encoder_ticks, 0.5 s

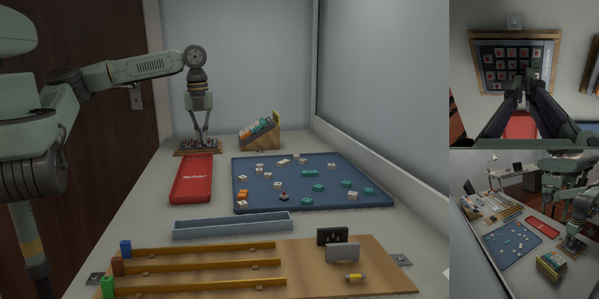R joints -102 109 80 97 70 97 -85, 546 382 42, 1 1 -100, 100 -6 1, 3. Torso joints 504. Base. Camera 561 -579 288, 5 96 -29, 100 -7 -6
889,3293,2953,3154,2843,3150,1079,3,504,0,0,2048

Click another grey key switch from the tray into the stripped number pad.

889,3294,2955,3151,2837,3153,1082,0,502,0,0,2048
